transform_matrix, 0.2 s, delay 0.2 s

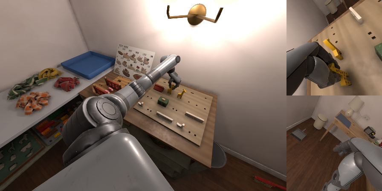R 421 -437 340, 0 0 -100, 36 -93 0, 96, tips 17 -13 122, 29 106 123, 6 107 125, -18 107 121. L 657 387 90, -3 10 -99, -47 88 10, 2, tips 16 -33 124, 24 -56 126, 6 -48 121, -13 -40 61. Base. Head 52 46. Camera 101 63 613, 43 55 -72, 78 -62 0
right matrix: 0.931 0.364 -0.001 0.421 0.364 -0.931 0.002 -0.437 0.000 -0.003 -1.000 0.340; gripper: 0.096; thumb: 0.017 -0.013 0.122; index: 0.029 0.106 0.123; middle: 0.006 0.107 0.125; ring: -0.018 0.107 0.121
left matrix: -0.883 -0.467 -0.033 0.657 -0.468 0.878 0.098 0.387 -0.017 0.102 -0.995 0.090; gripper: 0.002; thumb: 0.016 -0.033 0.124; index: 0.024 -0.056 0.126; middle: 0.006 -0.048 0.121; ring: -0.013 -0.040 0.061
base: 0.000 0.000 0.000
head: 0.899 0.799

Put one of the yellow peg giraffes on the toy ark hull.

right matrix: 0.932 0.364 -0.001 0.421 0.364 -0.932 0.003 -0.437 0.000 -0.003 -1.000 0.341
left matrix: -0.850 -0.526 -0.033 0.649 -0.527 0.845 0.093 0.415 -0.021 0.096 -0.995 0.150; gripper: 0.000; thumb: 0.019 -0.051 0.118; index: 0.023 -0.042 0.121; middle: 0.006 -0.047 0.121; ring: -0.013 -0.041 0.058
